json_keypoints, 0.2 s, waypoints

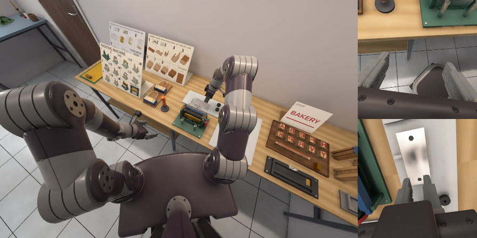R 527 -293 79, 7 10 -99, 78 -63 -1, 22. L 326 110 131, 36 -50 -79, -80 -60 1, 94. Base. Camera 9 -10 748, 50 -7 -86, -15 -99 0
{"right": {"points": [519.2, -305.6, 198.3, 510.8, -279.9, 79.5, 543.7, -306.4, 78.9]}, "left": {"points": [282.2, 169.6, 225.5, 280.2, 75.8, 131.4, 371.4, 144.4, 130.2]}, "base": [0.0, 0.0, 0.000]}

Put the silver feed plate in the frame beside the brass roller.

{"right": {"points": [521.6, -303.1, 191.3, 497.5, -264.8, 72.7, 561.6, -316.5, 71.6]}, "left": {"points": [282.3, 169.3, 225.4, 280.4, 75.5, 131.3, 371.5, 144.1, 130.3]}, "base": [0.1, 0.1, 0.001]}
